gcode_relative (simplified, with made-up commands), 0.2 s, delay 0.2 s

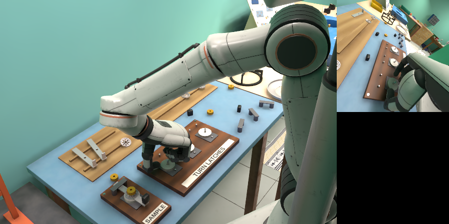R 398 193 28, -1 0 -100, 14 -99 0, 29, tips 23 32 155, 23 101 156, 9 62 105, -14 59 91, -31 56 82. Base. Camera -288 490 736, 75 -34 -57, -44 -90 -4

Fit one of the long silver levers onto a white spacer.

G91 G1 X32.1 Y28.9 Z6.5 A0.1 B-0.1 C0.0 S15.9
